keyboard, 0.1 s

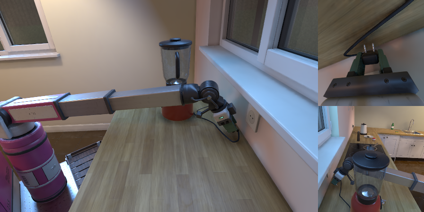R 272 435 620, 55 84 -5, 28 -12 95, 35. Camera 490, -3 46 89, 100 6 0

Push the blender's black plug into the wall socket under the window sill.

> a7 r8 s11 i1 e5 x10
